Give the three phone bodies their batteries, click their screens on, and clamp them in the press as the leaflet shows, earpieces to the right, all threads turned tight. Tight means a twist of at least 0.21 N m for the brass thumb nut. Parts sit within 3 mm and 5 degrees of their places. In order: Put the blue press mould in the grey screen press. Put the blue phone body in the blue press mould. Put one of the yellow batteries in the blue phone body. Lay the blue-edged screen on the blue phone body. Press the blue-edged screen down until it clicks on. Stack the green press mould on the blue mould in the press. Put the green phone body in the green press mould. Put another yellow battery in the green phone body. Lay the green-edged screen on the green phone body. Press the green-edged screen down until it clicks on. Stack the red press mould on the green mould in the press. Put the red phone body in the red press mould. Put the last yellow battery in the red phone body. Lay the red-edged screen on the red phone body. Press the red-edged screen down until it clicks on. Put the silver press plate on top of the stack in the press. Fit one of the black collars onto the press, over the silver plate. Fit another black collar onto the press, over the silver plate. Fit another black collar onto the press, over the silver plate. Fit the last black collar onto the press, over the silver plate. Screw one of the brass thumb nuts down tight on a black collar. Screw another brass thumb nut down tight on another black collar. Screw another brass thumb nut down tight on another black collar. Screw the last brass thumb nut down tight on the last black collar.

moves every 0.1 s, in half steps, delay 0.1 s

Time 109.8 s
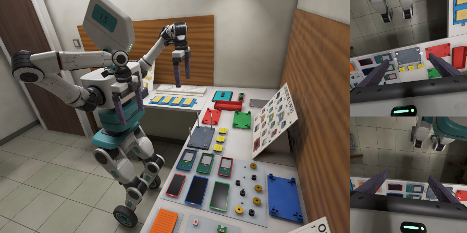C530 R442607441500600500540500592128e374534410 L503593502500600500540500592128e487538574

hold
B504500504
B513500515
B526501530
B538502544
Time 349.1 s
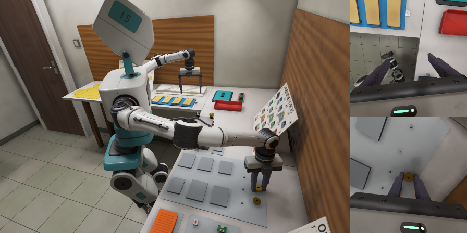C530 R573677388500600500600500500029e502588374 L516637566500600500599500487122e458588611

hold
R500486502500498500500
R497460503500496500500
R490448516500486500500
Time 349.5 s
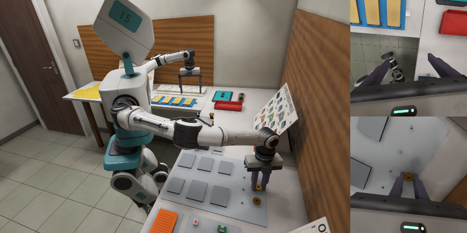C530 R573675388500600500600500501028e502588374 L516637566500600500599500487122e458588611

R477452535500468500500
R465462557500448500500
R458464572501434502500
R451466581501428502500e493474496
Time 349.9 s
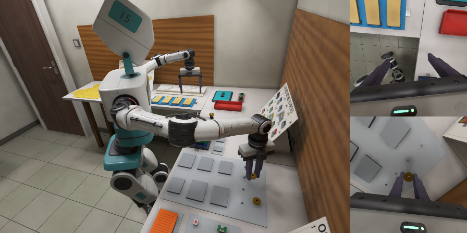C530 R568667395501600499597499524028e499582370 L516637566500600500599500487122e458588611

R449466582500428502500
R449468582500428502500
R451468583501426502500
R451468583501426502500
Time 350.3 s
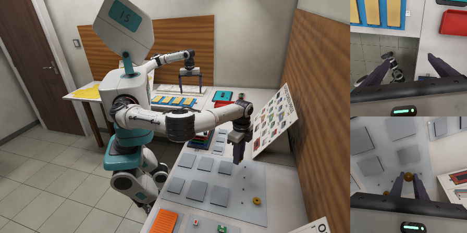C530 R557659413501600499570500571028e498578370 L516637566500600500599500487122e458587611

R451466583500428500500
R451466581500428500500e513478524
R451468581501428502500e515474531
R451466581501428502500e517480533
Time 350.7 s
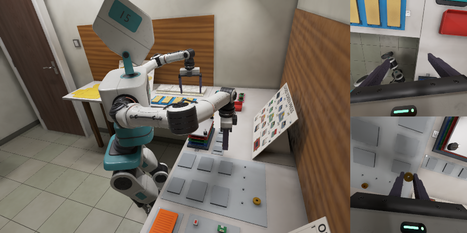C530 R547652431501600499522500598028e500574373 L516637566500600500599500487122e458588611

R449466582500426502500e520486536
R451466583500426500500e521482542
R451468581500428502500e521480547
R455472573501434502500e520484546
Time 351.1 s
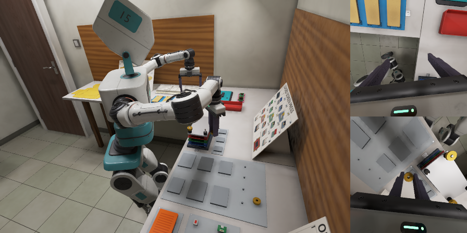C530 R536645449501600500466501594028e504569382 L516637566500600500599500487122e458588611

R462480561502446500500
R475498541500462500500
R486520521500480500500
R496526509502492500500
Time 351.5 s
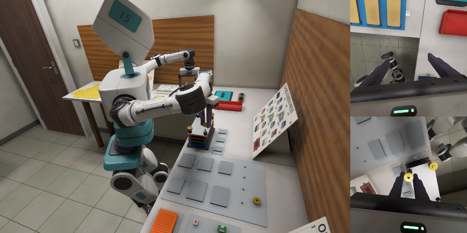C530 R528641462500600499431501573028e507567390 L516637566500600500599500487122e458588611

hold
R500502500
R500500500
hold
R500504500
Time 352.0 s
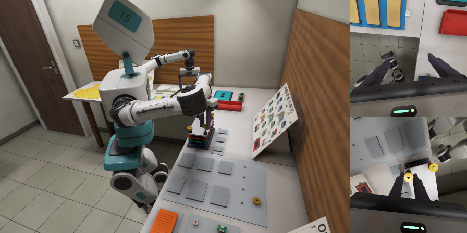C530 R527644463500600500429500570028e508569391 L516637566500600500599500487122e458588611

R500508498
R499510498
R499510498
R499510498
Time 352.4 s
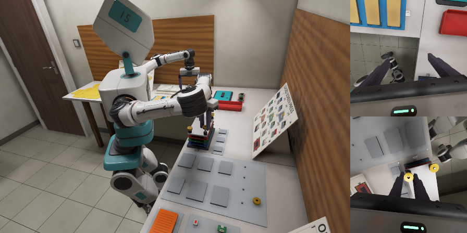C530 R527645463500600500429500570028e508569391 L516637566500600500599500487122e458588611

R500510498
R500512498
R500512498
R500510498
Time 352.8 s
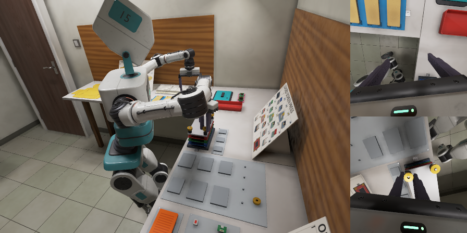C530 R527647463500600500429500570028e509571390 L516637566500600500599500487122e458588611

R500506500
R500504498
hold
R500500500
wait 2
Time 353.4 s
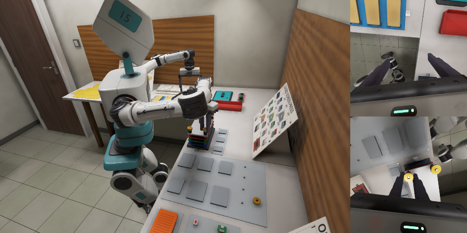C530 R527649463500600500429500570028e509571390 L516637566500600500599500487122e458588611

R500500498
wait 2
R500500498498546500500
R500500498498590500500
R502500499500606498500e497484505
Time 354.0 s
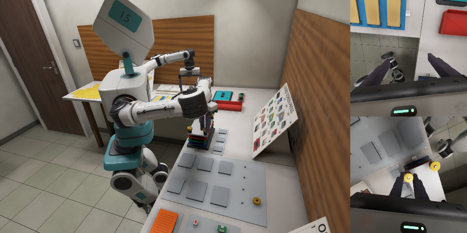C530 R527649463500600500447500585027e509571391 L516637566500600500599500487122e458588611

R502500499500608498500
R502500499499610498500
R503500497499608498500e497482505
R503500497500608498500
